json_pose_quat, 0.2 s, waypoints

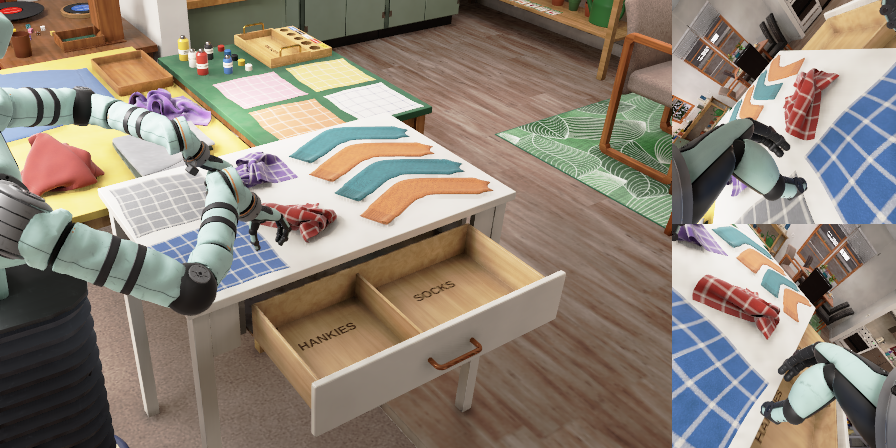R 575 -120 926, 0 0 -100, 100 3 0, 40, tips 13 13 104, 18 66 105, 4 65 105. L 568 109 934, -1 0 -100, -100 -2 1, 40, tips 12 -13 104, 18 -65 105, 4 -66 105. Base. Camera -6 -1325 1853, 44 71 -55, 85 -52 2
{"right": {"position": [0.575, -0.120, 0.926], "rotation": [0.002, 0.698, 0.716, 0.000], "gripper": 0.040, "thumb": [0.013, 0.013, 0.104], "index": [0.018, 0.066, 0.105], "middle": [0.004, 0.065, 0.105]}, "left": {"position": [0.568, 0.109, 0.934], "rotation": [0.002, 0.713, -0.701, -0.005], "gripper": 0.040, "thumb": [0.012, -0.013, 0.104], "index": [0.018, -0.065, 0.105], "middle": [0.004, -0.066, 0.105]}, "base": [0.000, 0.000, 0.000]}

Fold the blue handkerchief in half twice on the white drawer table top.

{"right": {"position": [0.585, -0.117, 0.907], "rotation": [0.002, 0.698, 0.716, 0.001], "gripper": 0.041, "index": [0.018, 0.066, 0.104], "middle": [0.004, 0.066, 0.105]}, "left": {"position": [0.576, 0.100, 0.907], "rotation": [0.001, 0.713, -0.701, -0.003], "index": [0.018, -0.066, 0.105], "middle": [0.004, -0.065, 0.105]}}
